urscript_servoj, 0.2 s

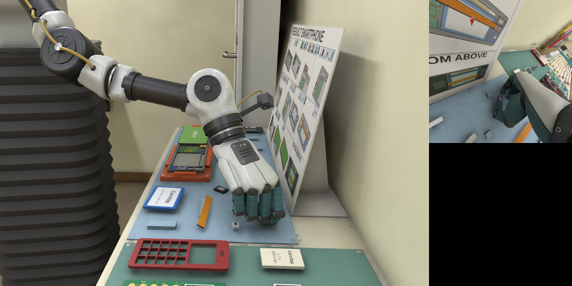R joints 30 32 47 0 -54 58, 497 -620 820, 6 3 -100, 40 -92 0, 8, tips 18 31 106, 18 63 108, 6 44 74, -10 41 66, -21 39 59. Torso joints 398. Base. Camera 361 -1104 1132, 12 93 -34, 99 -13 0
servoj([0.5203, 0.5617, 0.8142, -0.0058, -0.9494, 1.0039])
rq_move(235)
set_thumb([0.018, 0.031, 0.106])
set_index([0.018, 0.063, 0.108])
set_middle([0.006, 0.044, 0.074])
set_ring([-0.010, 0.041, 0.066])
set_little([-0.021, 0.039, 0.059])
set_torso([0.398])
set_base([0.000, 0.000, 0.0000])

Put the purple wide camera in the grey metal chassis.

servoj([0.5162, 0.5621, 0.8185, -0.0054, -0.9494, 1.0061])
rq_move(254)
set_thumb([0.018, 0.036, 0.106])
set_index([0.019, 0.058, 0.108])
set_ring([-0.010, 0.041, 0.065])
set_little([-0.022, 0.040, 0.058])
set_base([0.000, 0.000, 0.0001])
